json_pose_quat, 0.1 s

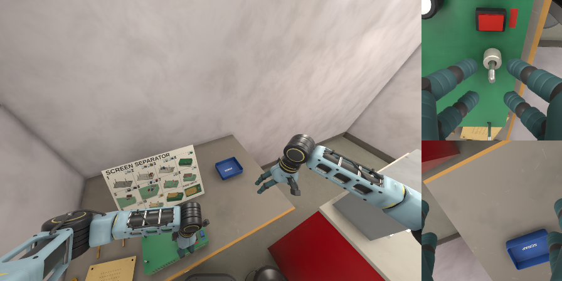R 418 -258 267, 0 0 -100, 0 100 0, 112, tips 19 -66 131, 19 66 131, -19 66 131, -19 -66 131. L 267 113 102, -11 24 -96, -91 -42 0, 26, tips 19 21 131, 19 -21 131, -19 -21 131, -19 20 131. Base. Head 0 43. Camera 136 -1 785, 73 0 -68, 0 -100 0
{"right": {"position": [0.418, -0.258, 0.267], "rotation": [0.000, 0.001, -1.000, 0.000], "gripper": 0.112, "thumb": [0.019, -0.066, 0.131], "index": [0.019, 0.066, 0.131], "middle": [-0.019, 0.066, 0.131], "ring": [-0.019, -0.066, 0.131]}, "left": {"position": [0.267, 0.113, 0.102], "rotation": [0.072, -0.836, 0.532, 0.114], "gripper": 0.026, "thumb": [0.019, 0.021, 0.131], "index": [0.019, -0.021, 0.131], "middle": [-0.019, -0.021, 0.131], "ring": [-0.019, 0.020, 0.131]}, "base": [0.000, 0.000, 0.000], "head": [0.000, 0.751]}

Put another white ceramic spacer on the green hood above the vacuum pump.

{"left": {"position": [0.266, 0.114, 0.135], "ring": [-0.019, 0.021, 0.131]}}
